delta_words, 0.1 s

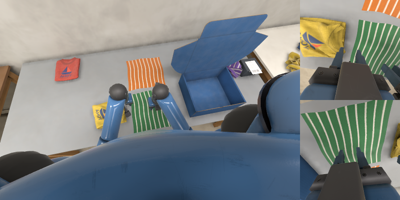R 31 716 264, -7 100 3, -98 -7 -18, 40. L -148 693 275, -4 99 14, 98 2 20, 40. Base. Camera 1594, 0 92 40, 100 0 0

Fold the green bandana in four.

R right 12 down 2 near 27 tipright 2 L right 13 down 1 away 29 tipnear 3 tipright 2 B500500500
